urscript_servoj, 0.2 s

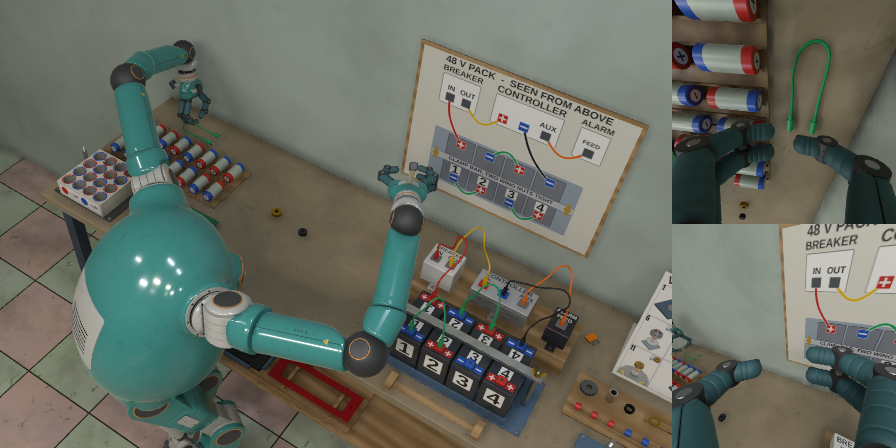R joints 102 79 -49 100 -65 37 -99, 593 -101 410, 54 81 -24, 83 -55 -1, 42, tips 0 -30 130, 12 29 130, -12 29 131. L joints 42 118 -60 67 -37 78 -10, 312 674 76, 3 -24 -97, 86 50 -10, 17, tips 0 18 129, 12 -17 130, -12 -17 130. Torso joints 425. Base. Camera -215 -1154 1603, 35 59 -73, 89 -46 5
servoj([1.7886, 1.3748, -0.8504, 1.7466, -1.1280, 0.6525, -1.7313]) # right
rq_move(170) # right
set_thumb([0.000, -0.030, 0.130]) # right
set_index([0.012, 0.029, 0.130]) # right
set_middle([-0.012, 0.029, 0.131]) # right
servoj([0.7328, 2.0576, -1.0466, 1.1722, -0.6409, 1.3531, -0.1798]) # left
rq_move(220) # left
set_thumb([0.000, 0.018, 0.129]) # left
set_index([0.012, -0.017, 0.130]) # left
set_middle([-0.012, -0.017, 0.130]) # left
set_torso([0.425])
set_base([0.000, 0.000, 0.0000])

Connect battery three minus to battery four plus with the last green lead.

servoj([1.7884, 1.3757, -0.8499, 1.7474, -1.1277, 0.6525, -1.7311]) # right
servoj([0.7652, 1.9253, -0.9345, 1.0899, -0.7881, 1.3983, -0.0863]) # left
rq_move(219) # left
set_index([0.012, -0.017, 0.131]) # left
set_middle([-0.012, -0.017, 0.131]) # left
set_base([0.000, 0.000, -0.0001])
